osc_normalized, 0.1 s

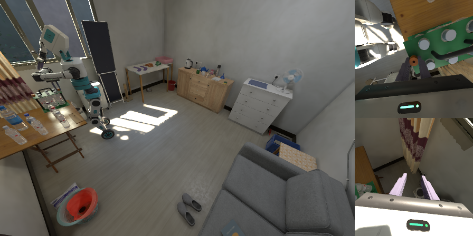R 461 -465 1107, 54 -19 -82, -33 -94 0, 50. L 328 -111 916, 0 0 -100, 100 9 0, 27. Base. Camera -130 2023 1783, -48 -61 -63, -83 56 8

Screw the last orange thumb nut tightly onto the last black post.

[0.000, 0.000, 0.000, 0.000, 0.000, 0.000, 0.22, 0.000, 0.000, 0.000, 0.000, 0.000, 0.000, 0.36, 0.000, 0.000, 0.000]
